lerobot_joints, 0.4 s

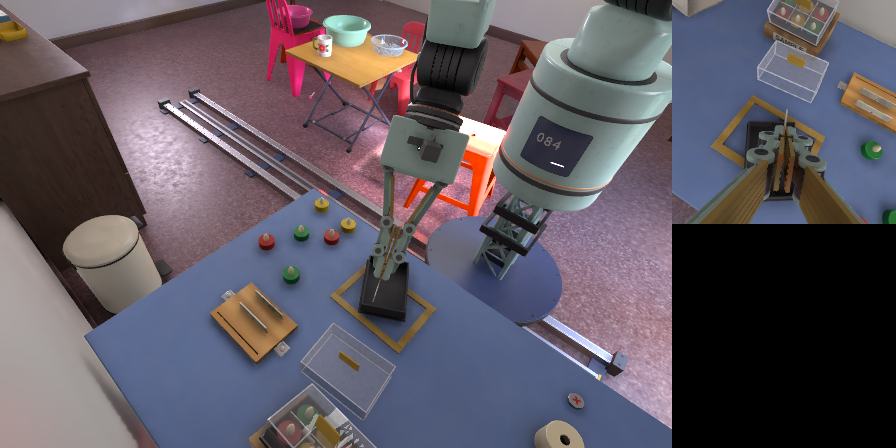R joints 16 50 138 -30 -42 -12, 702 -79 82, 55 19 -82, 40 -92 5, 0. Torso joints 156. Camera 1066 104 588, -54 -44 -72, -68 73 6
{"j1.pos": 16.4, "j2.pos": 49.8, "j3.pos": 137.8, "j4.pos": -30.4, "j5.pos": -41.8, "j6.pos": -11.7, "grip.pos": 0, "t1.pos": 156.2}

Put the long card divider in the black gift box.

{"j1.pos": 18.6, "j2.pos": 50.7, "j3.pos": 137.3, "j4.pos": -39.4, "j5.pos": -41.3, "j6.pos": -13.7, "grip.pos": 0, "t1.pos": 156.2}
